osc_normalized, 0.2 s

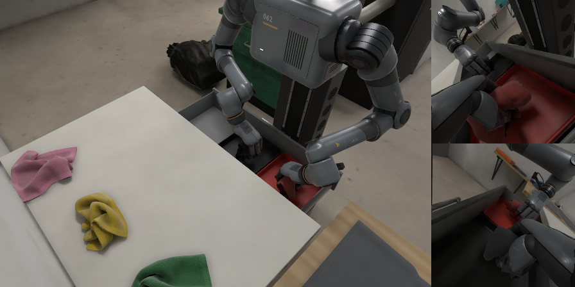R 245 13 59, 0 1 -100, -3 100 1, 15, tips 16 32 122, 25 63 124, 6 64 124, -14 60 122. L 256 216 54, 0 0 -100, 14 99 0, 12, tips 19 -34 122, 25 -62 124, 6 -62 124, -14 -58 121. Base. Camera 872 490 953, -46 -49 -74, -73 69 0

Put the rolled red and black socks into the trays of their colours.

[-0.003, -0.040, -0.065, 0.000, 0.000, 0.000, 0.99, 0.000, 0.000, 0.000, 0.000, 0.000, 0.000, 0.000, 0.000, 0.000, 0.000, 0.000, 0.000, 0.000, -0.043, -0.066, 0.000, 0.000, 0.000, 1.00, 0.000, 0.000, 0.000, 0.000, 0.000, 0.000, 0.000, 0.000, 0.000, 0.000, 0.000, 0.000, 0.000, 0.000, 0.000]
